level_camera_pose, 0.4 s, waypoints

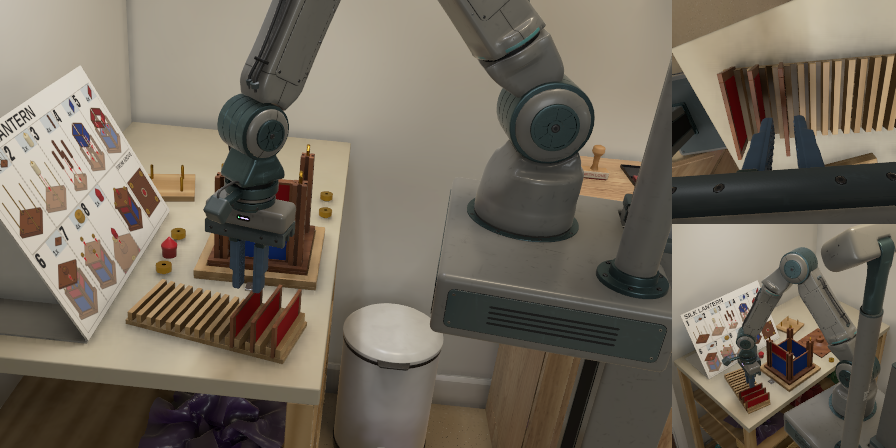R -79 531 884, 0 100 0, -96 0 29, 19. Base. Camera 619, 4 44 90, 100 -8 0
R480633471500600500404500529019 B500500500

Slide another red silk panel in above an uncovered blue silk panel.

R480643471500600500404500530019
